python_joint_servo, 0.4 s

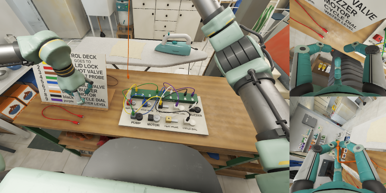R joints 90 2 -47 66 -134 57 -9, 711 141 1341, 64 75 -18, -11 -14 -98, 7, tips 0 -10 146, 11 6 146, -10 6 147. L joints 109 65 -108 125 -120 104 -4, 399 330 991, 4 5 -100, 87 -50 1, 35, tips 0 25 132, 22 -13 132, -22 -13 133. Torso joints 377. Base. Camera 102 11 1406, 62 7 -78, 12 -99 0
right.servo_j([1.573, 0.042, -0.827, 1.147, -2.345, 0.987, -0.148])
right.gripper.move(0.007)
right.move_thumb(0.000, -0.010, 0.146)
right.move_index(0.011, 0.006, 0.146)
right.move_middle(-0.010, 0.006, 0.147)
left.servo_j([1.907, 1.133, -1.893, 2.180, -2.099, 1.814, -0.068])
left.gripper.move(0.035)
left.move_thumb(0.000, 0.025, 0.132)
left.move_index(0.022, -0.013, 0.132)
left.move_middle(-0.022, -0.013, 0.133)
torso.move(0.377)
base.move(0.000, 0.000, 0.000)

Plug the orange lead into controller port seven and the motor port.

right.gripper.move(0.028)
right.move_thumb(0.000, 0.016, 0.129)
right.move_index(-0.022, -0.012, 0.120)
right.move_middle(0.022, -0.012, 0.119)
left.gripper.move(0.034)
left.move_thumb(0.000, 0.025, 0.133)
